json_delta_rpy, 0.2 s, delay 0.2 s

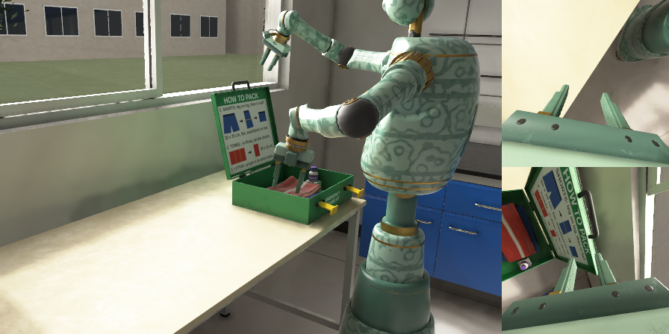R 593 -376 550, 47 -17 -87, 81 -30 50, 35. L 347 291 241, 18 0 -98, -98 0 -18, 60. Base. Camera 71 1665 684, 26 -93 -27, -96 -28 3

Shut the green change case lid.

{"base": {"forward": 11.8, "left": 14.6, "turn_left": 0.3}}
